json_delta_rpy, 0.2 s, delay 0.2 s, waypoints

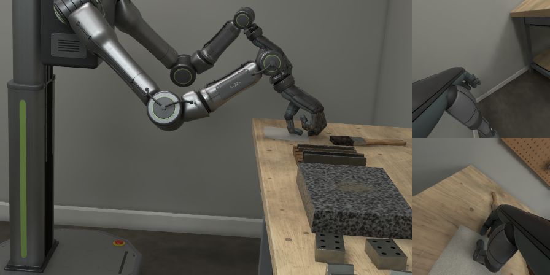R 797 -386 150, 3 -1 -100, 99 -13 4, 4, tips 21 39 128, 22 70 130, 7 52 88, -12 48 79, -26 46 71. L 729 265 200, 0 0 -100, -100 0 0, 114, tips 18 13 147, 25 -124 148, 5 -124 149, -15 -125 145, -33 -123 122. Camera 520 -2346 690, -1 96 -28, 100 2 6

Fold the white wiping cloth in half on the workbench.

{"right": {"position": {"x": 0.2, "y": 0.0, "z": -3.3}, "grip": 0.00, "thumb": {"thumb_x": 0.0, "thumb_y": 4.5, "thumb_z": 0.0}, "index": {"index_x": 0.9, "index_y": -7.6, "index_z": 0.2}, "middle": {"middle_x": -0.1, "middle_y": -0.3, "middle_z": -0.2}, "ring": {"ring_x": -0.1, "ring_y": -0.8, "ring_z": -0.3}, "little": {"little_x": 0.2, "little_y": 0.1, "little_z": -0.1}}, "left": {"position": {"x": 0.3, "y": -0.2, "z": 0.5}, "rotation": {"roll": 0.0, "pitch": -0.1, "yaw": 0.0}}}
